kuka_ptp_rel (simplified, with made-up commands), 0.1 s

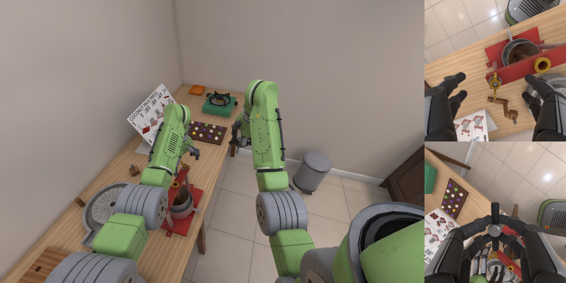R joints 12 2 79 47 128 143 -69, 593 -287 342, 31 1 -95, -95 -5 -31, 7, tips 18 -11 146, 18 12 146, -18 11 146, -18 -12 146. L joints -25 55 8 42 131 132 99, 636 -57 225, 0 1 -100, -53 85 1, 105, tips 18 60 147, 18 -60 147, -18 -62 147, -18 60 147. Torso joints 814. Base. Camera 115 -26 845, 69 -21 -69, -29 -96 0

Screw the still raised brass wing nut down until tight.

R: GRIP(0.0)
L: PTP_REL {A1 -0.01, A2 0.08, A3 -0.11, A4 -0.07, A5 0.11, A6 -0.17, A7 0.12}
L: GRIP(90.1)
L: SET_thumb({thumb_x 0.0, thumb_y -1.1, thumb_z 0.1})
L: SET_index({index_x 0.0, index_y 3.0, index_z 0.0})
L: SET_middle({middle_x 0.0, middle_y 2.8, middle_z 0.0})
L: SET_ring({ring_x 0.0, ring_y -3.1, ring_z 0.0})
